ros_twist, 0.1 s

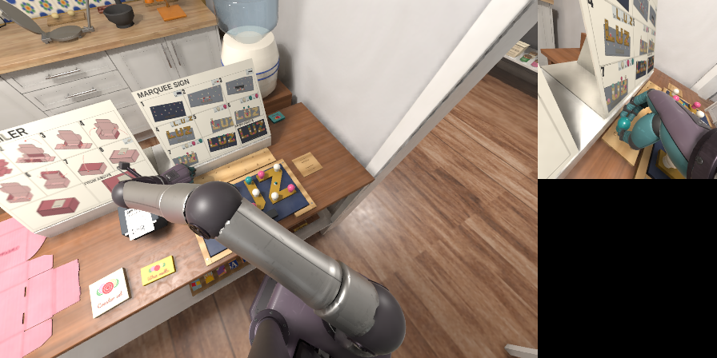R 218 651 63, 28 18 -94, 92 -33 21, 19, tips 15 29 124, 24 62 125, 6 63 126, -10 41 57, -21 41 52. Base. Camera 1 188 717, 46 22 -86, 44 -90 0

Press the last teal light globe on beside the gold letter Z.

twist: {linear: {x: 0.109, y: -0.240, z: 0.075}, angular: {x: -0.04, y: -0.12, z: -0.07}}
gripper: {position: 0.004}
thumb: {thumb_x: 0.000, thumb_y: 0.000, thumb_z: 0.000}
index: {index_x: 0.000, index_y: 0.000, index_z: 0.000}
middle: {middle_x: 0.000, middle_y: 0.000, middle_z: 0.000}
ring: {ring_x: -0.009, ring_y: 0.008, ring_z: -0.006}
little: {little_x: -0.003, little_y: 0.010, little_z: -0.010}
cmd_vel: {linear: {x: 0.000, y: 0.000}, angular: {z: 0.00}}
